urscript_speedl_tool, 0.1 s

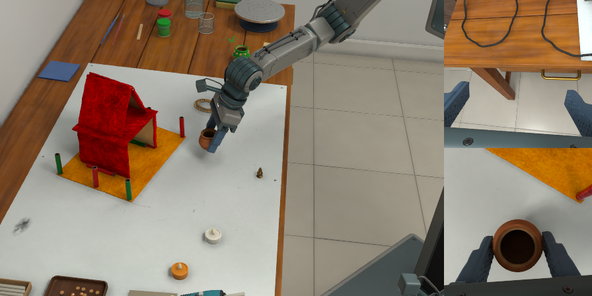R 6 992 1271, -37 92 -8, -20 0 98, 54. L 260 859 546, -67 73 -11, 8 23 97, 110. Camera 1812, 2 62 78, 100 -4 0

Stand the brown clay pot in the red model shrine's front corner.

speedl(in_tool([0.130, 0.065, 0.056, 0.09, 0.02, -0.13]), a=5) # right
rq_move(134) # right
speedl(in_tool([0.003, 0.001, 0.002, 0.00, 0.00, 0.00]), a=5) # left
rq_move(0) # left
